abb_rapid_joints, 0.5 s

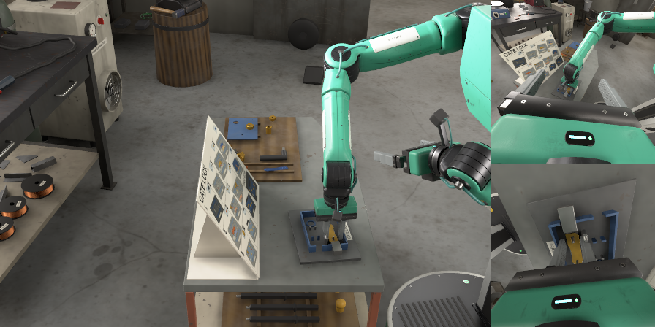R joints 78 4 -114 77 -97 64 -8, 556 58 28, -1 -1 -100, 100 -8 -1, 29. L joints 23 57 4 118 117 -74 141, 498 285 449, 25 -89 -37, -97 -26 -4, 110. Torso joints 734. Base. Camera 996 1310 1152, -13 -82 -56, -99 16 -1
T_ROB_R: MoveAbsJ [78.2,4.2,-113.6,77.2,-96.7,64.2,-8.4], vmax, fine, tool0;
T_ROB_R: g_MoveTo 29.2;
T_ROB_L: MoveAbsJ [22.5,57.4,4.0,118.1,117.3,-74.1,140.9], vmax, fine, tool0;
T_ROB_L: g_MoveTo 110.0;
Set_torso [733.6];
Set_base [0.0,0.0,0.0];

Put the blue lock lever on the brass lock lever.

T_ROB_R: MoveAbsJ [82.4,7.4,-111.6,82.9,-95.4,66.2,-9.2], vmax, fine, tool0;
T_ROB_R: g_MoveTo 40.2;
T_ROB_L: MoveAbsJ [22.6,57.4,3.9,118.1,117.2,-74.1,140.9], vmax, fine, tool0;
Set_base [0.0,-0.2,0.0];
